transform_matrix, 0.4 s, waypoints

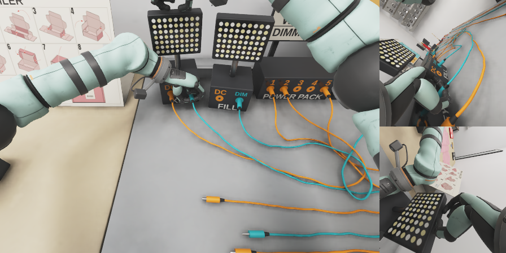R 705 33 1041, 57 -7 -82, 13 99 1, 8, tips 14 25 90, 15 54 91, 5 37 62. L 621 -10 836, 5 -26 -96, -4 96 -26, 0, tips 17 -30 89, 16 -48 91, 6 -38 52. Base. Head 0 34. Camera 241 0 1205, 61 0 -79, 0 -100 0
right matrix: -0.813 0.130 0.568 0.705 0.110 0.991 -0.070 0.033 -0.572 0.005 -0.820 1.041; gripper: 0.008; thumb: 0.014 0.025 0.090; index: 0.015 0.054 0.091; middle: 0.005 0.037 0.062
left matrix: -0.998 -0.042 0.048 0.621 -0.053 0.964 -0.259 -0.010 -0.035 -0.261 -0.965 0.836; gripper: 0.000; thumb: 0.017 -0.030 0.089; index: 0.016 -0.048 0.091; middle: 0.006 -0.038 0.052
base: 0.000 0.000 0.000
head: -0.002 0.592

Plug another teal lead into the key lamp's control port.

right matrix: -0.807 0.129 0.576 0.707 0.102 0.992 -0.080 0.033 -0.581 -0.006 -0.814 1.033; gripper: 0.011; thumb: 0.017 0.024 0.091; index: 0.014 0.055 0.094
left matrix: -0.998 -0.044 0.047 0.625 -0.054 0.964 -0.259 -0.009 -0.034 -0.261 -0.965 0.836; thumb: 0.018 -0.048 0.078; index: 0.020 -0.030 0.077; middle: 0.006 -0.037 0.053
base: 0.001 -0.001 0.000
head: -0.005 0.589
